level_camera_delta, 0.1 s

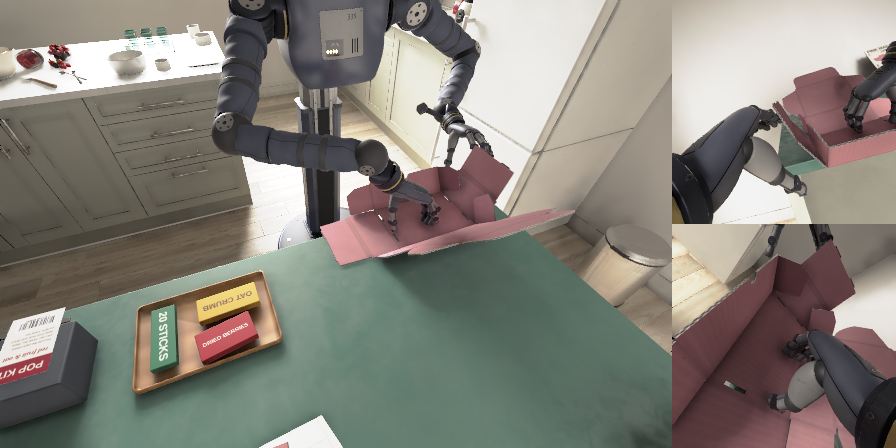R 180 542 564, 10 98 -20, 94 -2 35, 69, tips 13 5 123, 19 90 125, 4 89 125, -12 90 121, -28 91 108. L 346 490 740, -10 66 -74, -39 66 64, 96, tips 15 12 123, 20 -106 124, 4 -106 126, -12 -107 122, -28 -104 102. Base. Camera 1419, 0 70 72, 100 0 0

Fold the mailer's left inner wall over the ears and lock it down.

R496516500501500502499t502500500i502499500m500499500r500500500l500501500 L470490483506492504500t500500500i500499500m500500500r500500500l500500500 B500500500
